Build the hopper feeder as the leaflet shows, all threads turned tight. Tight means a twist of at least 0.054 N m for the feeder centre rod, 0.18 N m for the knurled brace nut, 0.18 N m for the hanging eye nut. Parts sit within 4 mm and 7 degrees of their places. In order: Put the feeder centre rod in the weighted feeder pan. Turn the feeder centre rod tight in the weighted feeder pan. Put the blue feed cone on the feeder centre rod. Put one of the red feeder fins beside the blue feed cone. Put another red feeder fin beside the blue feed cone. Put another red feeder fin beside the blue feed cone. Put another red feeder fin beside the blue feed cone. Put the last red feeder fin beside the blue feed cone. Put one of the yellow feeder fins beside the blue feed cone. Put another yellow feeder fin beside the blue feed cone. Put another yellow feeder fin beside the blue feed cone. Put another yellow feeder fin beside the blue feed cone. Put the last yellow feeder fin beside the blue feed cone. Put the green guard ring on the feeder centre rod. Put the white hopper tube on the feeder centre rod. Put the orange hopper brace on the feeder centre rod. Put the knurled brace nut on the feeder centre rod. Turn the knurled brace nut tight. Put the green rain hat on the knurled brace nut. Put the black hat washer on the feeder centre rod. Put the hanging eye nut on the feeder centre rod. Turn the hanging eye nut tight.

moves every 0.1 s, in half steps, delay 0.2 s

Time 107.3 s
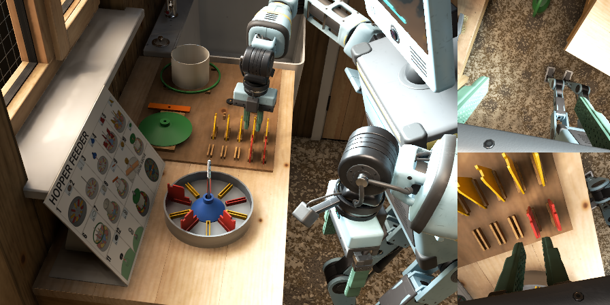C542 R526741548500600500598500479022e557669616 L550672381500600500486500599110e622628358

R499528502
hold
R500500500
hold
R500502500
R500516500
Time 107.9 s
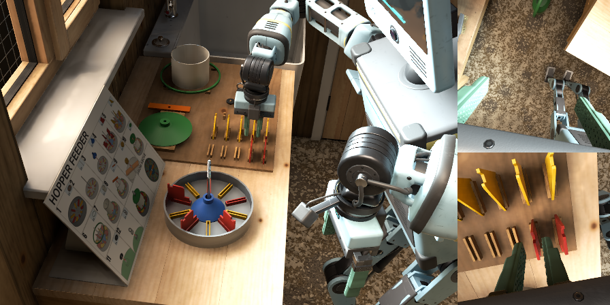C542 R526749551500600500599500488022e559673618 L549672381500600500486501599110e622628358

R501532498
R499540497
R498536499500502500478e488506492
R500522500
hold
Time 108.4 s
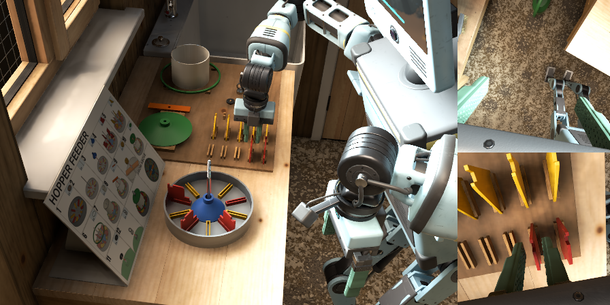C542 R526756550500600500599500488022e558675617 L549672381500600500486501599110e622628358

hold
R500496500
R500480500
R500456500
R500428500
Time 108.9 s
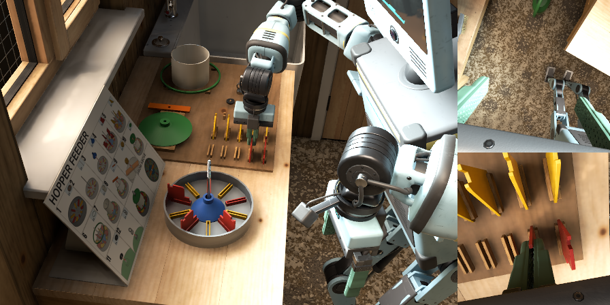C542 R527757550500600500599500487003e557675616 L549672381500600500486501599110e622628358

R497410497
R480416477501496498500e485462487
R459436452501494498500e451458458
R434464425500492500500e424462432
R419490407500490500500e410474411
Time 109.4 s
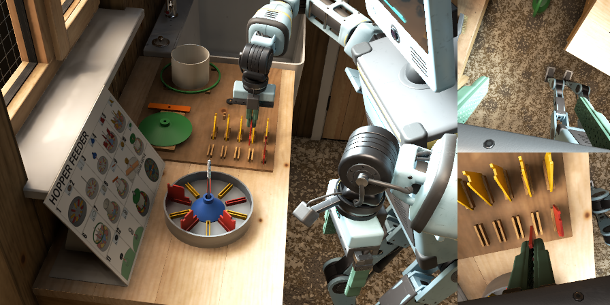C542 R524737547500600500599500489003e558670617 L550672381500600499486501599110e622628358

R414498399500488500500e412478399
R417502402497490501500
R426510414497490501500
R438520428499492502500
R460540455
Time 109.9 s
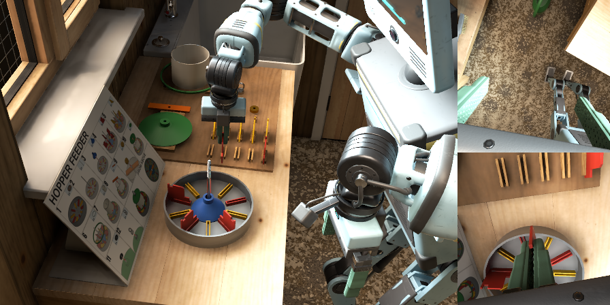C542 R503735522501600500600499498003e537663593 L549673381500600499486501599110e622628358

R483558482499498502500e484522473
R494562498
R499550502
R501530503
hold
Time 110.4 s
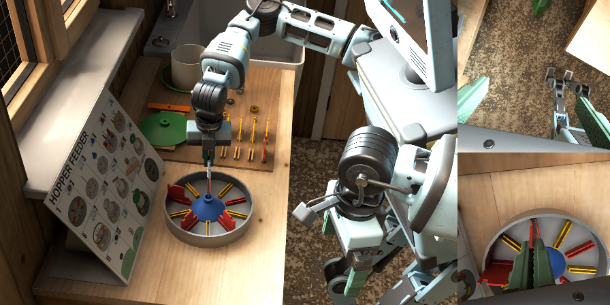C542 R495747514500600500600500501003e529668580 L549672381500600499486501599110e622628358

R500500500
hold
R500502500
R501504504
R502506507
R501508509502500501500
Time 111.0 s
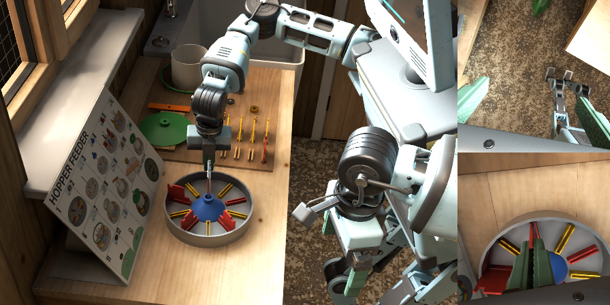C542 R496749514500600500600500501003e528670580 L549672381500600500486501599110e622628358

R502510507
R501510504
R499510502
R500510500
R500512500
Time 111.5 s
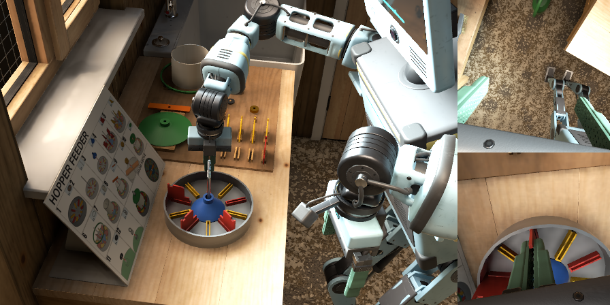C542 R496752516500600501600500501003e529671581 L549672381500600500486500599110e622628358

R500512500
R500512500
R500512500
R500510500
hold
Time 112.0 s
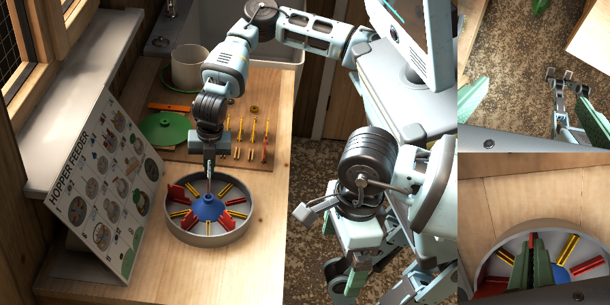C542 R496755516500600501600500501003e528673581 L549672381500600500486501599110e622628358

hold
hold
R500500500
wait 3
R500500500500500500519
hold
hold
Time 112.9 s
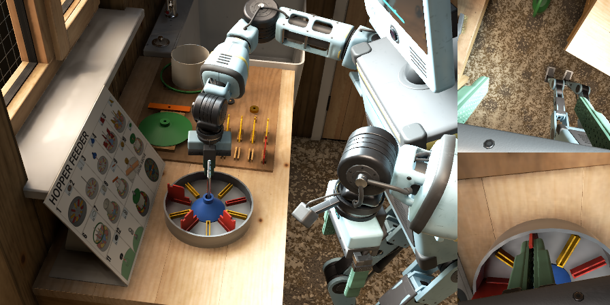C542 R496755516500600501600500501003e528673581 L549672381500600500486501599110e622628358

hold
R500496500
R500478500
R500454500
R503424503
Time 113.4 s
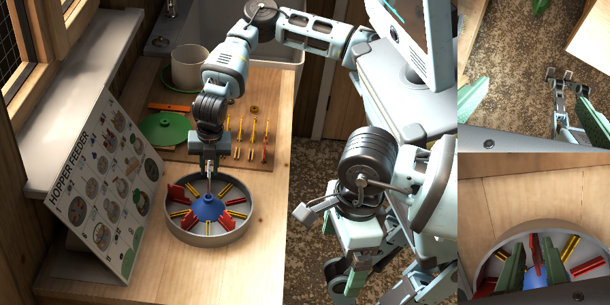C542 R496755516500600501600500501022e528673581 L549672381500600500486501599110e622628358

R513408511500502500500e516454520
R545428536500506500500e533460551
R581466565501508498500e551478580
R600492584501508498500e566496598
R607504589500510500500e578512602
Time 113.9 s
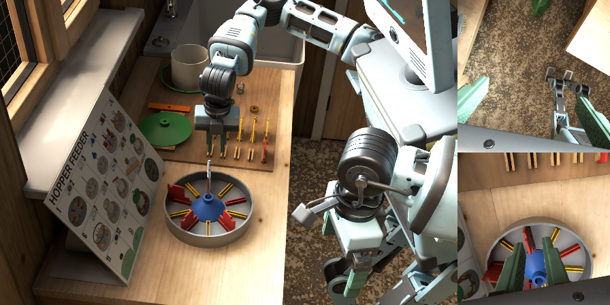C542 R502736521499600501600501499022e533664587 L549673380500600500486500599110e622629358

R609512589499510497500e589518600
R606516586499510497500
R585530567501508498500
R562548548501506498500
R533554526
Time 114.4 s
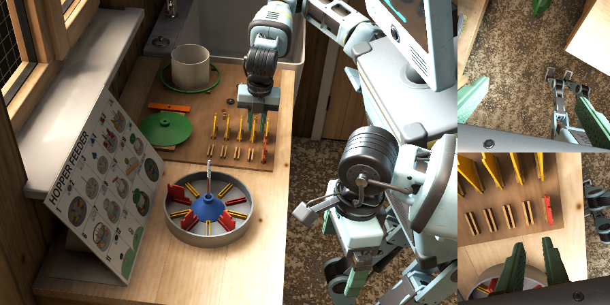C542 R530738544499600500599500490022e555667614 L549672381500600500486500599110e622628358

R513550511
R503532503
hold
hold
hold
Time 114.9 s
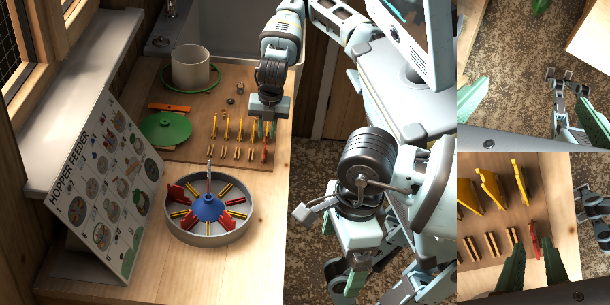C542 R536749549500600500599500488022e562674620 L549672381500600500486500599110e622628358

R500516500
R500532500
R500540500500502500500
R498536499500502500478
R498522499
hold
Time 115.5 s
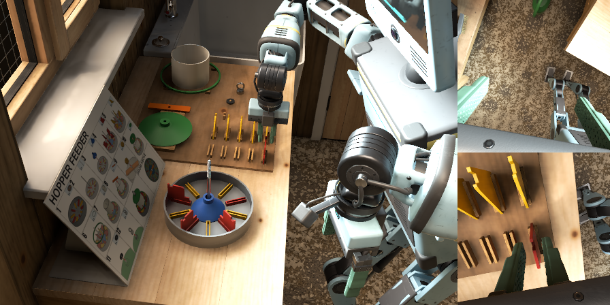C542 R536755549500600500599500488022e561676619 L549672381500600500486501599110e622628358

hold
R502496501
R502478501
R500452500e511480506
R499424497e513468506
